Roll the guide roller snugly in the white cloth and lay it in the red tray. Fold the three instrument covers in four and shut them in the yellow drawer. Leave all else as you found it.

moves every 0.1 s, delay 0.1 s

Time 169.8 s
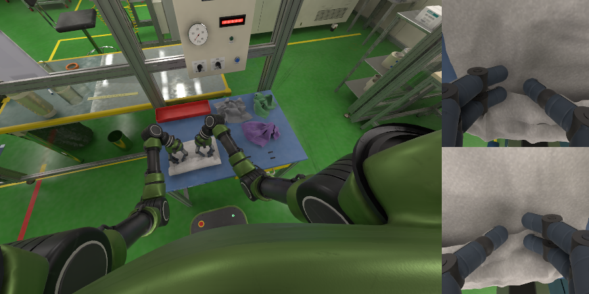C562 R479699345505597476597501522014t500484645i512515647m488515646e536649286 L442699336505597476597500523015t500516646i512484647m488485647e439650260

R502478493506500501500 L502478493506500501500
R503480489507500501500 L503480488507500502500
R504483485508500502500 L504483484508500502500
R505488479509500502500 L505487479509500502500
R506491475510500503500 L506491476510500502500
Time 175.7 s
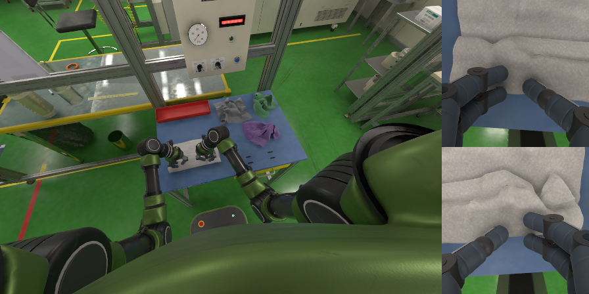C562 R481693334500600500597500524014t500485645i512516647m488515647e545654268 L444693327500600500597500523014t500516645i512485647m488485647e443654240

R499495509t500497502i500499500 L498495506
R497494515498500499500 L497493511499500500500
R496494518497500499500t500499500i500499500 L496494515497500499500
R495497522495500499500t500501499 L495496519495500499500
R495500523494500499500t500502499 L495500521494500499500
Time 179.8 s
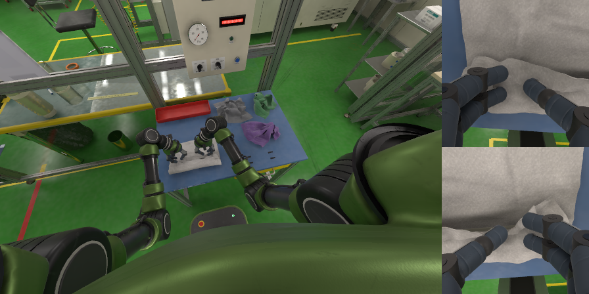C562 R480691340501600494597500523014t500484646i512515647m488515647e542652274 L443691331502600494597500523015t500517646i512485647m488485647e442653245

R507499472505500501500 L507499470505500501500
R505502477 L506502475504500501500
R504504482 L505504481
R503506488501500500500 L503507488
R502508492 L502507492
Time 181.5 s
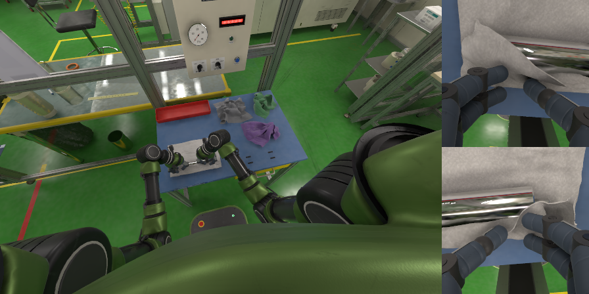C562 R482693329501600500597499523014t500484646i512515646m488515647e548654264 L445693320500600500597500523015t500517646i512485647m488485647e444654232

hold
L500500499
hold
L500500499
hold
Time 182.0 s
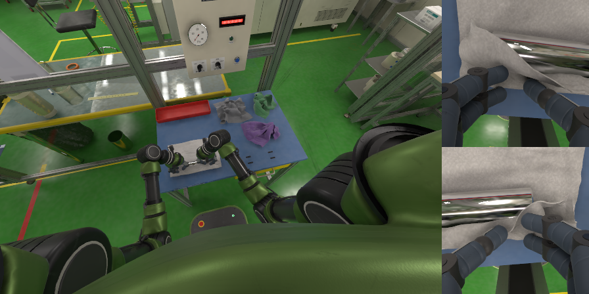C562 R482693329501600500597499523014t500484646i512514646m488515647e548654264 L445694320500600500597500523015t500517646i512485647m488485647e444654232

Ri500502502
hold
R500502500 L500500500
R499502503 L499500503
R499501506 L499501506
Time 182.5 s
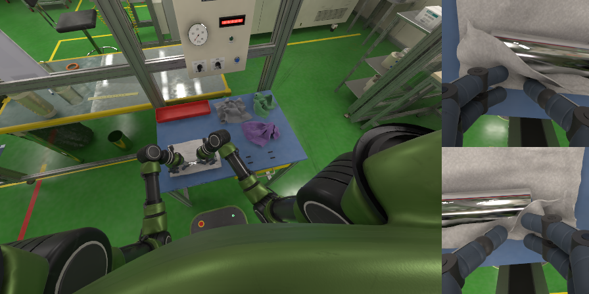C562 R482693330501600500597499523014t500484646i512514646m488515647e548654264 L445694320500600500597500523015t500517646i512485647m488485647e444654233

R498501508i500503502 L498501509
R498502508 L498502509
R498502508 L498501509
R499501508i500503501 L498501508
R499501508 L498501509
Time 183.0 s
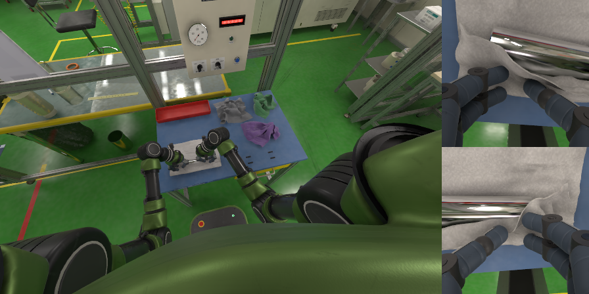C562 R481693333501600500597499523014t500484646i512515647m488515647e546654267 L444694324500600500597500523014t500517646i512485646m488485647e443654236

R499501508 L498501509
R498501509t500499500 L498500509
R498501509i500500499 L498500509
R498501509i500498499 L498500509
R499501508t500497501 L498501509
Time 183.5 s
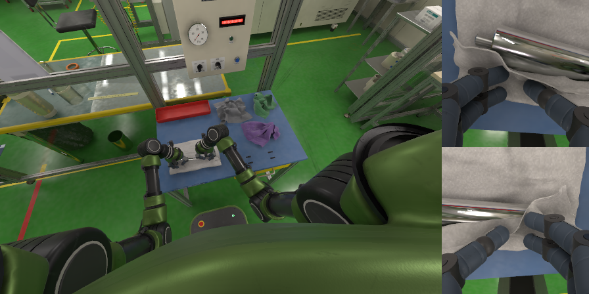C562 R480693337500600500597500523013t500486645i512516647m488515647e544653270 L443695328500600500597500523014t500517646i512485646m488485647e443654240

R499501508 L498501508i500499501
R498501508 L498500509
R498501508 L498500509
R498501508t500498501 L498500509
R499501509m500501500 L498501508
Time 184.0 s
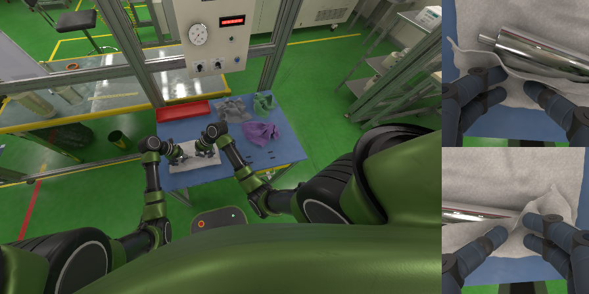C562 R479693340500600500597500523014t500484645i512515647m488515647e542653273 L443695331500600500597500523015t500517646i512485647m488485647e442654244

R498501509 L498500509
R498501509 L498501509
R498501508 L498501509
R499500508 L498501509
R499500507 L498501508t500499500
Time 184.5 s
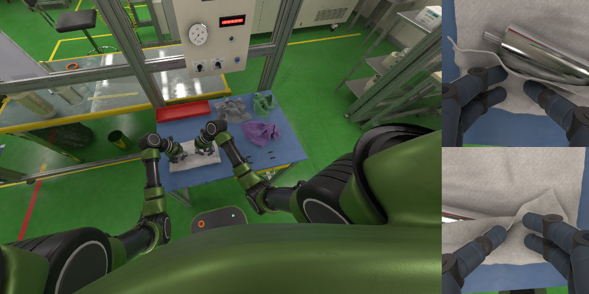C562 R479694344501600500597499523016t500483646i512515647m488515647e541652276 L442696335500600500597500523015t500517646i512484647m488485647e441653248

R499500505t500500499 Lt500499499i500501499
R500501502t500501500
hold
Rt500501500
hold
hold
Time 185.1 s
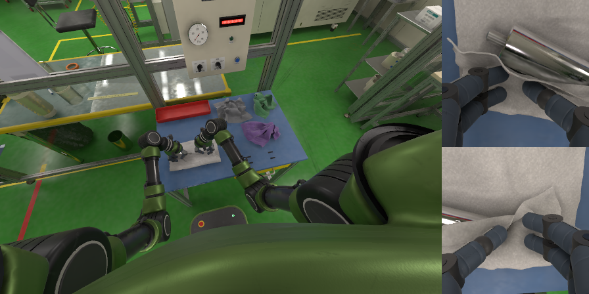C562 R478694346501600500597499523015t500484646i512515647m488515647e540652277 L441696337500600500597500523013t500515645i512486646m488485647e441653249

hold
R500496499 L501495499
R500493499 L501490498
R500489499 L501486498
R500488499 L501485498
R501488501 L500485500
R501488503 L498485504
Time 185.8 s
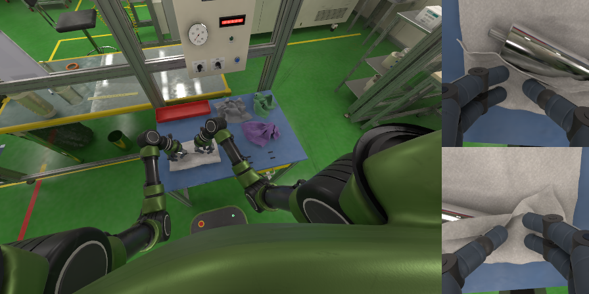C562 R478691345501600500597499523015t500484646i512515647m488515647e540652278 L441692336500600500597500523013t500515645i512486646m488485647e441653249

R503488508497500500500 L495485510497500500500
R504487512494500499500 L492485517494500499500
R506487517491500498500 L489486523491500498500
R507487520490499498500 L487487529491500498500
R508487522490499498500 L486487531490500498500
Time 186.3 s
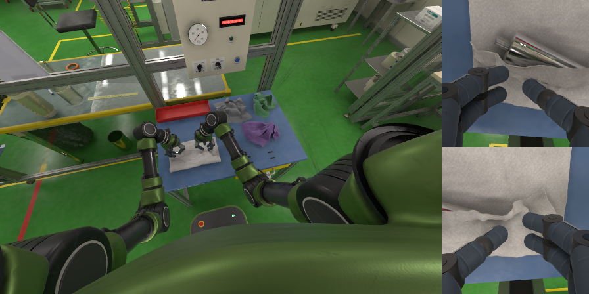C562 R480686350502600493597500523015t500484646i512515647m488515647e537649286 L439686342502600493597500523013t500515645i512486646m488485647e438649262

R507487521491499498500 L487487530491500498500
R505490515494500499500 L490489520
R503494507 L495494510497500499500
hold
R501499498500500500500
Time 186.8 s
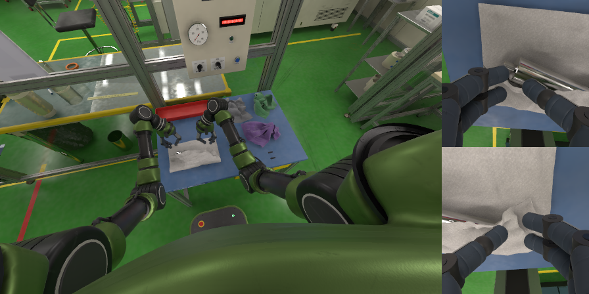C562 R482682356503599483597501523015t500484646i512515647m488515647e534646293 L434682351504598483597500523013t500515645i512486646m488485647e435644273

hold
hold
R500501486502500500500 L502503504497500500500
R500503473504500501500 L503507508494500499500
R501504460506500501500 L505510511492500498500
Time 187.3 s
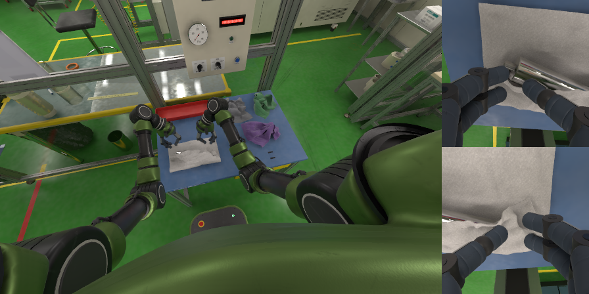C562 R482682354503599484597500523015t500484646i512515647m488515647e535647290 L435683352504598482597500523013t500515645i512486646m488485647e434643276

R501504457507500501500 L505511510491500498500
R501505457506500501500 L505511510491500498500
R502506459506500501500 L505512511491500498500
R502509461505500501500 L505513510492500498500
R503510463505500501500 L505515509493500498500
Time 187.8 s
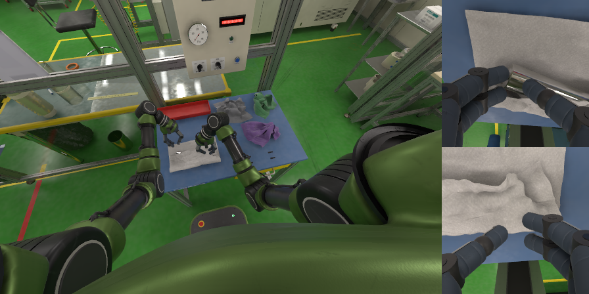C562 R482685338502600493597500523015t500484646i512515647m488515647e542653273 L436688357507595469597500523013t500515645i512486646m488485647e433637286

R504513466504500501500 L505516507494500499500
R504514470504500501500 L505516507495500499500
R504515475503500501500 L504515505496500499500
R503515480502500501500 L503514503496500499500
R502516487 L502512501
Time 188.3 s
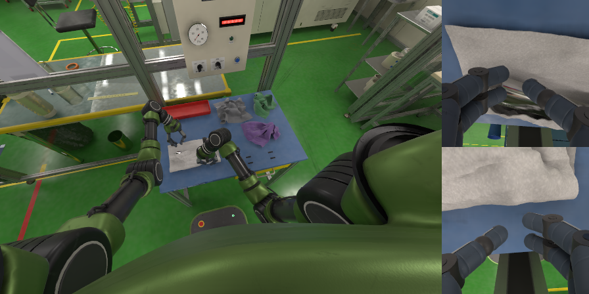C562 R483690325501600499597499523015t500484646i512515647m488515647e550654261 L438694360509591460597500523013t500515645i512486646m488485647e432631294

R501516492 L502510499
R501516496 L502509497
R501516498 L502508496
R501516499 L501507496
R500515500 L501506496
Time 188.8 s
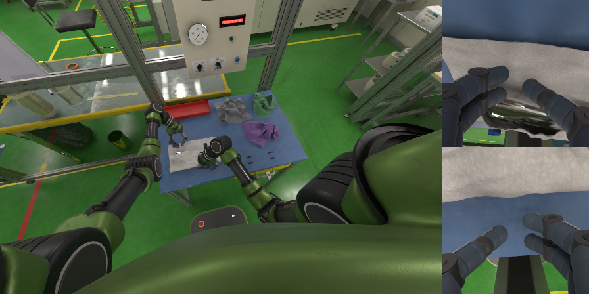C562 R484697323500600499597500523015t500484646i512515647m488515647e552654258 L439699359509591459597500523013t500515645i512486646m488485647e432630295

R500511500 L501504497
hold
hold
hold
L500499498
L501499496
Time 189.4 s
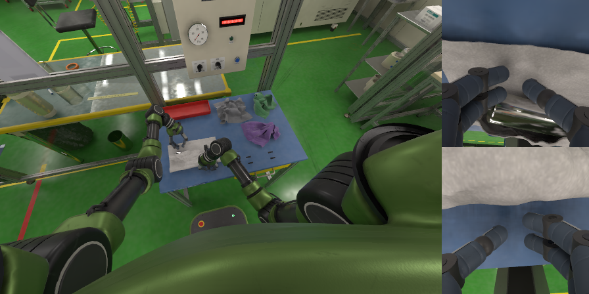C562 R484701323500600499597500523015t500484646i512515647m488515647e552654258 L439700359509591459597500523013t500515645i512485646m488485647e432630294

L501499494
L501499492
L501499492
L501499492
L502500492
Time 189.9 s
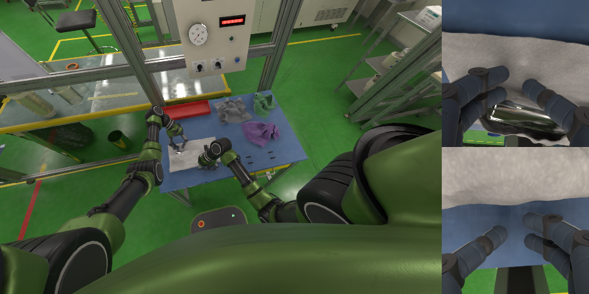C562 R484701323500600499597500523015t500484646i512515647m488515647e552654258 L439700356509591459597500523013t500515645i512486646m488485647e433633291

L502500492
L502499492
L501499491
L501499492
L501499492
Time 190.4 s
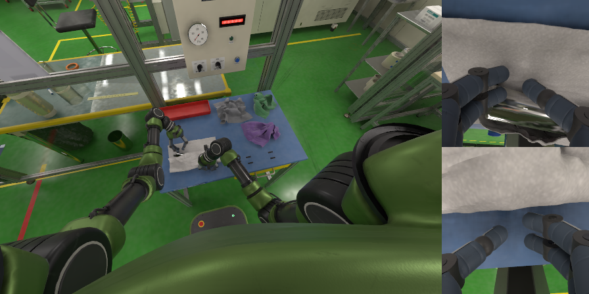C562 R484701323500600499597500523015t500484646i512515647m488515647e552654258 L440700353509591459597500523013t500515645i512486646m488485647e434636288

L501500492
L502500492
L501499492
L502499492
L501499491
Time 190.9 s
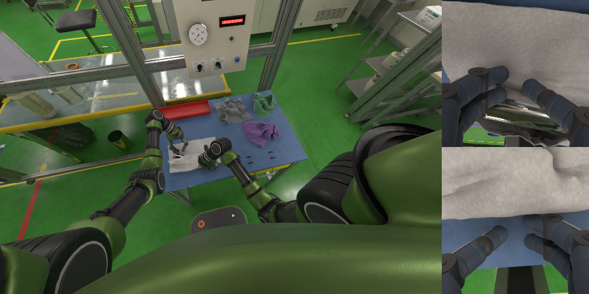C562 R484701323500600499597500523015t500484646i512515647m488515647e552654258 L440700350509591459597500523013t500515645i512486646m488485647e434638285

L502500491
L501499492
L502499492
L501499492
L501499492
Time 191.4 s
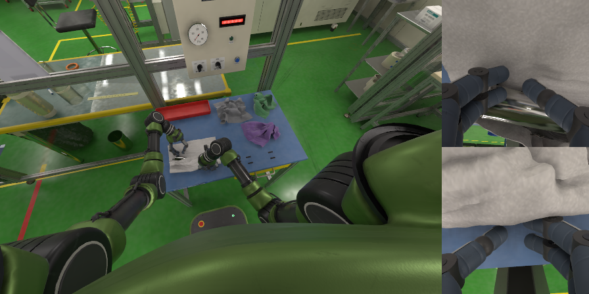C562 R484701323500600499597500523015t500484646i512515647m488515647e552654258 L441700347509591459597500523013t500515645i512486646m488485647e435640281

L501499492501500500500
L501500491
L501500491
L501500492501500500500
L501499492
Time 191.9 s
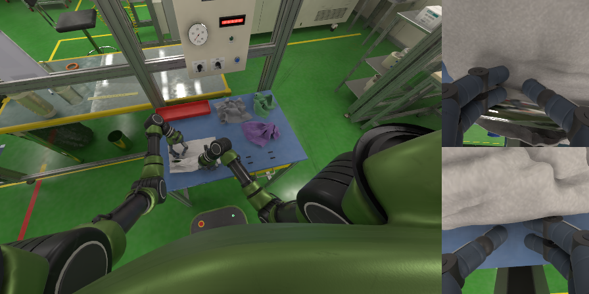C562 R484701323500600499597500523015t500484646i512515647m488515647e552654258 L441700344509591460597500523013t500515645i512486646m488485647e435642278

L501499492501500500500
L501499492
L501499492501500500500
L501500492
L501500492501500501500
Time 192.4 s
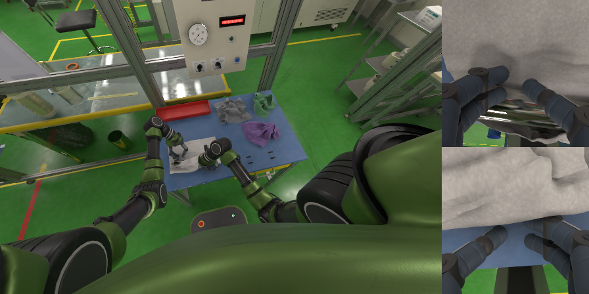C562 R484701323500600499597500523015t500484646i512515647m488515647e552654258 L441701341509592461597500523013t500515645i512486646m488485647e436644274

L501499492
L501499491501500501500
L502499491501500500500
L501499492
L501499492501500500500
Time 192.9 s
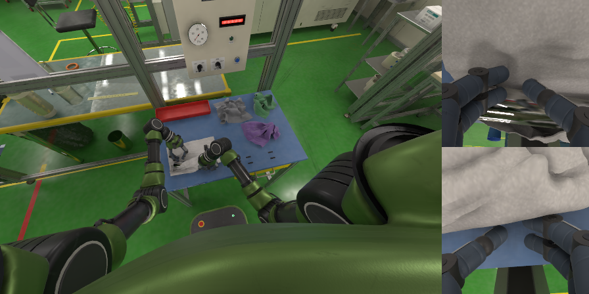C562 R484701323500600499597500523015t500484646i512515647m488515647e552654258 L442700338509592462597500523013t500515645i512486646m488485647e437646270

L501500492501500500500
L501500492
L501499494501500500500
hold
hold
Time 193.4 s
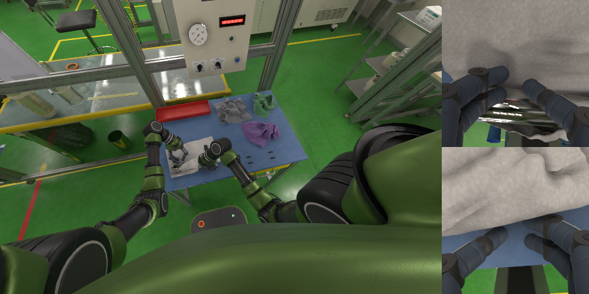C562 R484701323500600499597500523015t500484646i512515647m488515647e552654258 L442700336509593464597500523013t500515645i512486646m488485647e437647267

hold
hold
hold
L499495501502500501500
L497489503504500501500
L496484503507500502500
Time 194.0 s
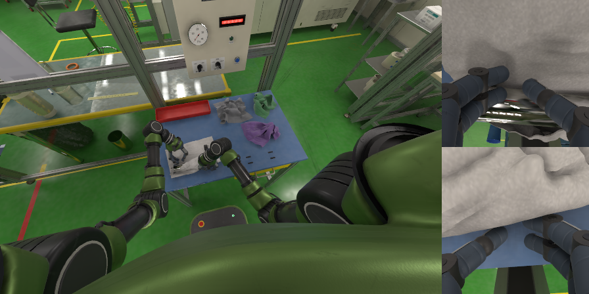C562 R484701323500600499597500523015t500484646i512515647m488515647e552654258 L442700336508593464597500523013t500515645i512486646m488485647e437648267

L496481500508500502500
L496478494512500503500
L497476488515500503500
L498476480518500504500
L500478474518500504500
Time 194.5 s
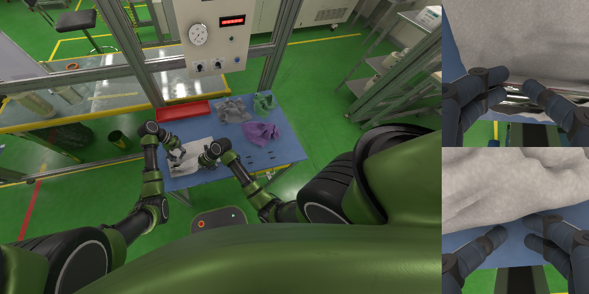C562 R484701323500600499597500523015t500484646i512515647m488515647e552654258 L440692335505598480597500523013t500515645i512486646m488485647e439651257

L502483468516500504500
L505489464513500503500
L507495460511500503500
L509499458510500503500
L509502458510500503500
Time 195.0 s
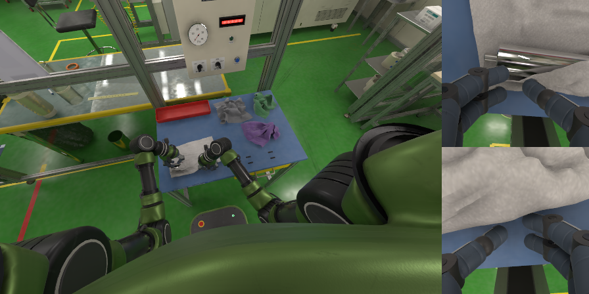C562 R484701323500600499597500523015t500484646i512515647m488515647e552654259 L441686322500600501597500523013t500515645i512485646m488485647e444654234

L509504460510500502500
L508509466508500501500
L506513472504500501500
L505518479500500500500
L504521485497500500500
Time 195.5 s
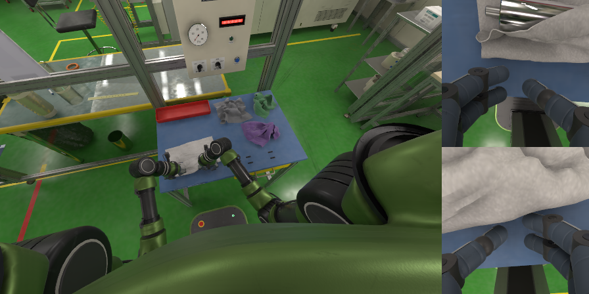C562 R484701324500600499597500523015t500484646i512515647m488515647e551654259 L444689308497599512597500523013t500515645i512485646m488485647e449652215

L503523490496500499500
L502523493495500499500
L500520497494500499500
L500516500494500498500
L499512504494500498500
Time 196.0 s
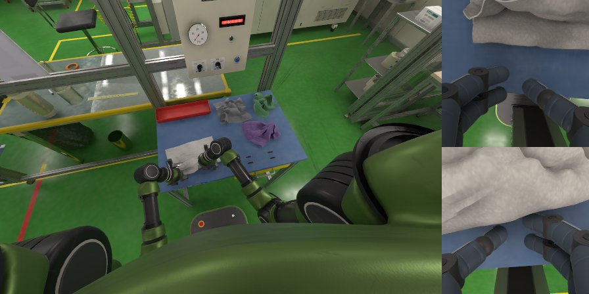C562 R484701324500600499597500523015t500484646i512515647m488515647e551654259 L445699305498600506597500523013t500515645i512486646m488485647e449652215

L499509506495500499500
L498504508
L498501508
L498498509
L498496509
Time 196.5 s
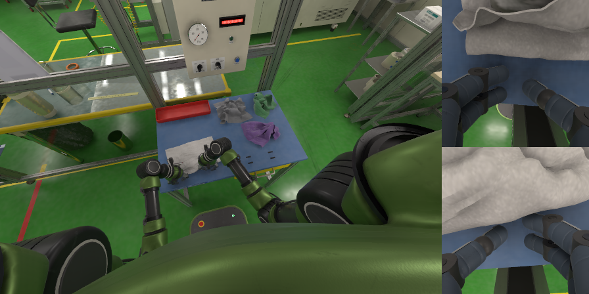C562 R484701323500600499597500523015t500484646i512515647m488515647e552654259 L444702307500600500597500523013t500515645i512485646m488485647e447653220

L498495509
L498494509
L498494509
L498493508
L498492508
